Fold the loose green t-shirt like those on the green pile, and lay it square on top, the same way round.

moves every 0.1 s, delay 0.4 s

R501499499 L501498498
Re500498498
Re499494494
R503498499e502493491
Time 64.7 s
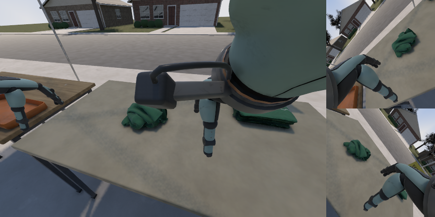C538 R519545284500600500510500600080t513490603i518589604m503590605e591504257 L423552305500600500491500400081t513510603i518411604m503410605e371541237 E506521

R518501502e515503491
R535505506500501500500e530514490
R543507509500502500500
R544507510500502500500
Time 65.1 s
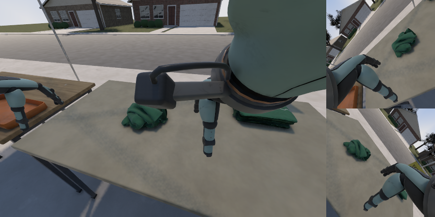C538 R519546284500600500510500600080t513490603i518589604m503590605e591502255 L424552305500600500491500400081t513510603i518411604m503410605e371540237 E506521

R543506509500502500500
R543506509500502500500
R543507509500502499500
R542506509501502499500
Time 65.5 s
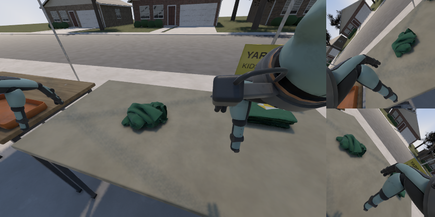C538 R533548288500600500511500599080t513490603i518589604m503590605e602506250 L424552305500600500491500400081t513510603i518411604m503410605e371540237 E506521

R542506509501502499500
R543507509500502500500
R543507509500502500500
R543506509500502499500
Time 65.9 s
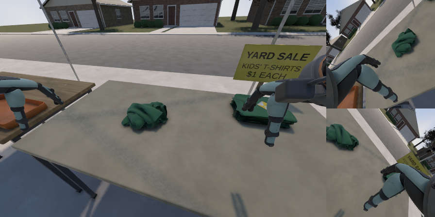C538 R552552293500600499514501599080t513490603i518589604m503590605e616514240 L423552305500600500491500400081t513510603i518411604m503410605e371541237 E506521

R542506509500502499500
R542507509501502500500
R542507509501502500500
R542506509500502499500
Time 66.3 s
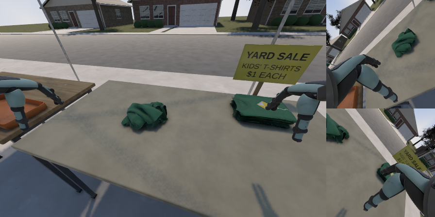C538 R571555297499600500517501599080t513490603i518589604m503590605e625522229 L423552305500600500491500400081t513510603i518411604m503410605e371541237 E506521

R542506509500502499500
R542506509500502499500
R543506509500502499500
R542507509501502500500
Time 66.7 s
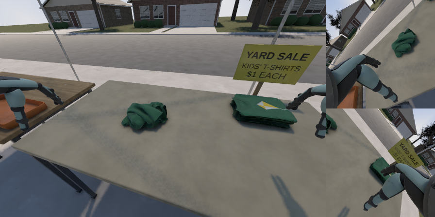C538 R590559302499600500520500598080t513490603i518589604m503590605e629528220 L423552305500600500491500400081t513510603i518411604m503410605e371541237 E506521

R542507509501502500500
R540506508
R529503506500502499500 L499499499
R516501503
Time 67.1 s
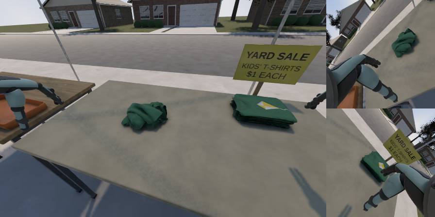C538 R609562307500600499522501597080t513490603i518589604m503590605e631531216 L423552305500600500491500400081t513510603i518411604m503410605e371541237 E506521

R508500501
R507500501
R508500502
R508501502e497494503
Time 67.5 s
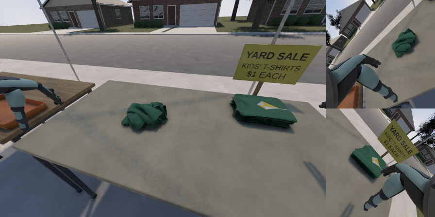C538 R624565310500600499525501597080t513490603i518589604m503590605e631532215 L423552305500600500491500400081t513510603i518411604m503410605e371541237 E506521

R508500501501501500500e495490501
R507499501e495488501
R509500501e495489503
R507499500500501499500e497492502
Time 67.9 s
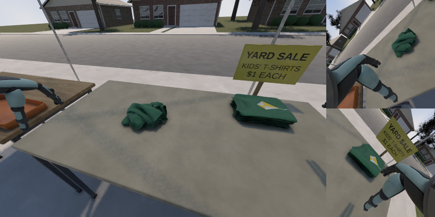C538 R628566312500600499525501597080t513490603i518589604m503590605e631532216 L423552305500600500491500400081t513510603i518411604m503410605e371541237 E506521

Re498495502
hold
R500498498
hold
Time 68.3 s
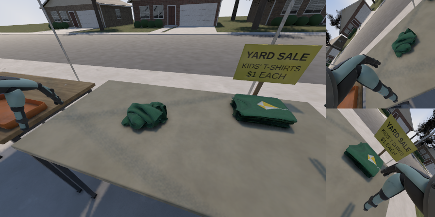C539 R631567313500600500526500597080t513490603i518589604m503590605e630528216 L423552305500600500491500400081t513510603i518411604m503410605e371540237 E506521

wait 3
R499498497
R499497497
R499497498
hold
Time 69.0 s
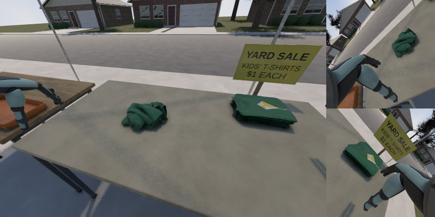C538 R632567313500600500526500596080t513490603i518589604m503590605e629527216 L423552305500600500491500400081t513510603i518411604m503410605e371541237 E506521

hold
E499500
E484506
E457515
E429524
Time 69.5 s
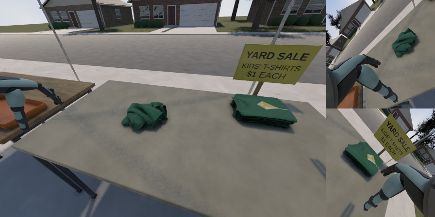C538 R632567312500600500526500596080t513490603i518589604m503590605e630528216 L423552305500600500491500400081t513510603i518411604m503410605e371541237 E506521

E417528
E428524
R500498498 E455515
hold
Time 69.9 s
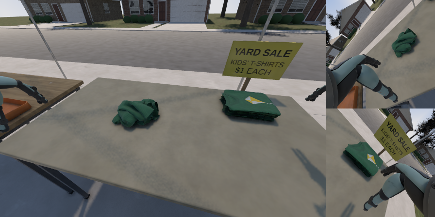C541 R622566325500600500517500599080t513490603i518589604m503590605e630527228 L416551297500600500501500400081t513510603i518411604m503410605e370540224 E500523

hold
hold
hold
hold
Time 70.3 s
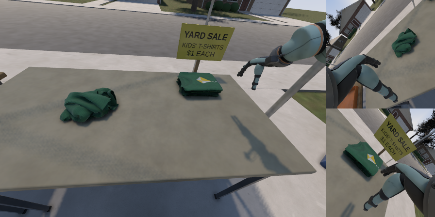C545 R590563354500600500489500599080t513490603i518589604m503590605e624524263 L399549271500600500528500404081t513510603i518411604m503410605e375537189 E484528

hold
B500502499
B502509496
B505521490
B508533484
B511544479
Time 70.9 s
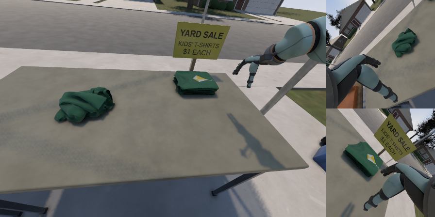C545 R588563355500600500488500599080t513490603i518589604m503590605e623524265 L398549270500600500529500404081t513510603i518411604m503410605e375537187 E483529

B514552475
B515557473
B515558472
B514557473
